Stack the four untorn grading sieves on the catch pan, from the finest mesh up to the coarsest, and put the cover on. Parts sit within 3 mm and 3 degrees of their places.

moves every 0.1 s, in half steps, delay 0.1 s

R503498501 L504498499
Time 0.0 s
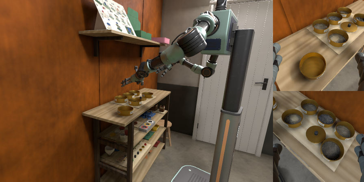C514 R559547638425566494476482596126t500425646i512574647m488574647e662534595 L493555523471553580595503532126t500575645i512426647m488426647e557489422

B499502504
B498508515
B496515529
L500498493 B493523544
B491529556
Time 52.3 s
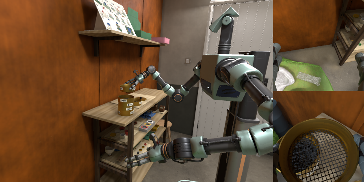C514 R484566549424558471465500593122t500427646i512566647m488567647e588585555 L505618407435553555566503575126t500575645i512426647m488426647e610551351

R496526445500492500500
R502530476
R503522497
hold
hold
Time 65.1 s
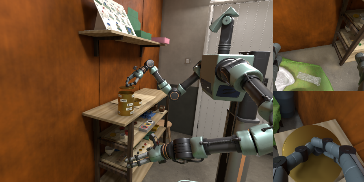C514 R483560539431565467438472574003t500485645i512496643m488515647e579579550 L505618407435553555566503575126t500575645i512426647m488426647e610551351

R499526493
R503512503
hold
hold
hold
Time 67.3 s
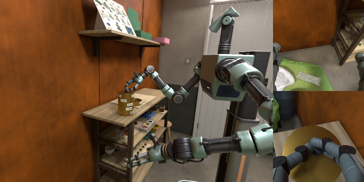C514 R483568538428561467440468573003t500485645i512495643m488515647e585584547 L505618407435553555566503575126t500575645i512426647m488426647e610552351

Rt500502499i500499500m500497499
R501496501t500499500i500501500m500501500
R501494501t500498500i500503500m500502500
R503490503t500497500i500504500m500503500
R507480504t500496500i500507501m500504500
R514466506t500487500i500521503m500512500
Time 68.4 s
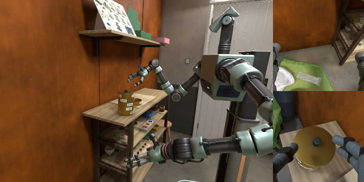C514 R496554544428561468444474578083t500446646i512542648m488551647e586582559 L505618407435553555566503575126t500575645i512426647m488426647e610552351

R571472531487508496500t500477498i500532498m500523498
R552480521490506496500m500513499
R534488514t500495500i500511498m500510499
R517492509
R506496503499500499500t500499500
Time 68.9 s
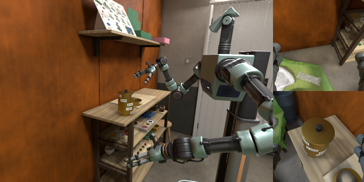C514 R508549550428561468447481583126t500424645i512575646m488575646e593580575 L505618407435553555566503575126t500575645i512426647m488426647e610552351

hold
hold
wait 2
R504498504
hold
hold
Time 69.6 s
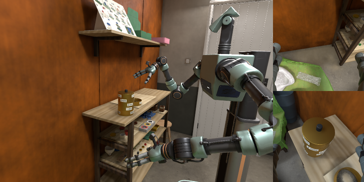C514 R508549550428561467447482583126t500423645i512575646m488575646e593580576 L505618407435553555566503575126t500575645i512426647m488426647e610552351

hold
hold
hold
hold
hold
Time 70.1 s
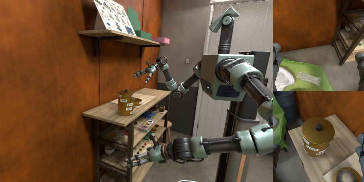C514 R508549550428561467447482583126t500423645i512575646m488575646e593580576 L505618407435553555566503575126t500575645i512426647m488426647e610552351

hold
hold
hold
hold
hold
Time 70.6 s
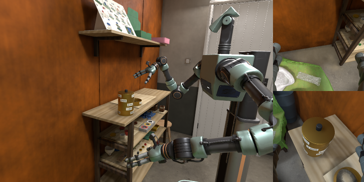C514 R508549550428561467447482583126t500423645i512575646m488575646e593580576 L505618407435553555566503575126t500575645i512426647m488426647e610552351

done
